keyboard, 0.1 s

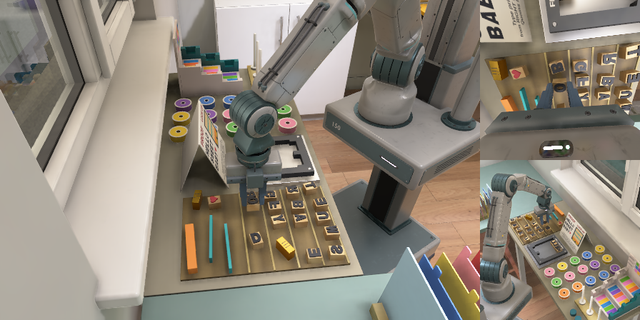R 16 586 548, 0 100 0, 100 0 8, 27. Base. Camera 633, -1 65 76, 100 2 0

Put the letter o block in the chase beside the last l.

> d1 r6 w10 x8
